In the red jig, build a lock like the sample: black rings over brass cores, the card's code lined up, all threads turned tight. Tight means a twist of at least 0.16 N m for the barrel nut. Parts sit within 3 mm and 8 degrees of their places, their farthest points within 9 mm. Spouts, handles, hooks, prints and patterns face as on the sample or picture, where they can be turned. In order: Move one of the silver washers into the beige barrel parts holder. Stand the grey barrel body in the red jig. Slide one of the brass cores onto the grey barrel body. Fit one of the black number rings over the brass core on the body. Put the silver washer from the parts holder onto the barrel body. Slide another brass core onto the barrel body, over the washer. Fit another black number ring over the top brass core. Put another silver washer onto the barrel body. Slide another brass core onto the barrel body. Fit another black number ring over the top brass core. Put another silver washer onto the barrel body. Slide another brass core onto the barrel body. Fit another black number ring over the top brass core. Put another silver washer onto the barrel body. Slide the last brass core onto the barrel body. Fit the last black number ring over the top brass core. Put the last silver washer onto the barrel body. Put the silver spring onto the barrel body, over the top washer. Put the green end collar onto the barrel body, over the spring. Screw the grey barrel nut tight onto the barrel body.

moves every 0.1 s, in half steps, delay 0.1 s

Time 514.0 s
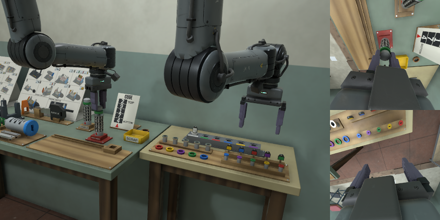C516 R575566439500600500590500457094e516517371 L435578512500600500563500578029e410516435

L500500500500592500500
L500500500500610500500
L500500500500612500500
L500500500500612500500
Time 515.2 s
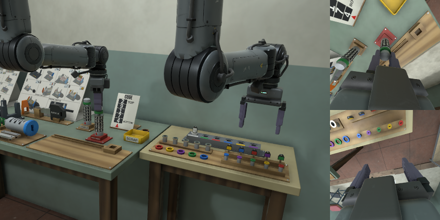C516 R575566439500600500590500457094e516517371 L435578512500600500502500400029e405517426

L502500501500612500500
L500500500500612500500
L500500500500612500500
L500500500500612500500
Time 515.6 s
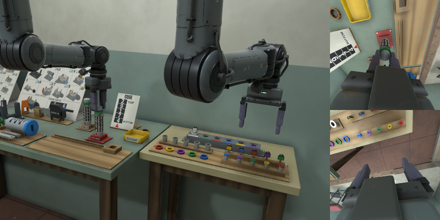C516 R575566439500600500590500457094e516517371 L435578512500600500425500434029e406517428

L500500500500612500500e502500510
L500500500500612500500
L500500500500614500500
L500500500500614500500
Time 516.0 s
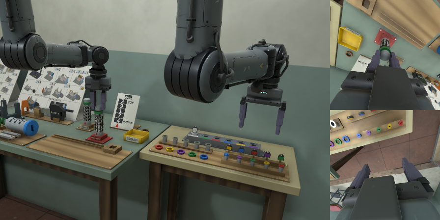C516 R575566439500600500590500457094e516517371 L435578512500600500401500515029e406517431

L500500500500612500500
L500500500500612500500
L500500500500604500500
L500500500500564500500
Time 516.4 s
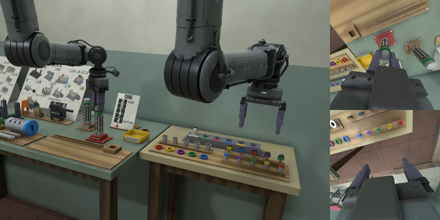C516 R575566439500600500590500457094e516517371 L435578512500600500448500585029e406516438

hold
L500500500500502500500
hold
L500500500500500500510
L500500500500500500509
hold
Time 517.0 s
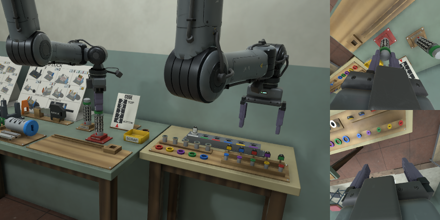C516 R575566439500600500590500457094e516517371 L435578512500600500464500593029e405515441

hold
L500500500500492500500
L500500500500452500500
L500500500500408500500
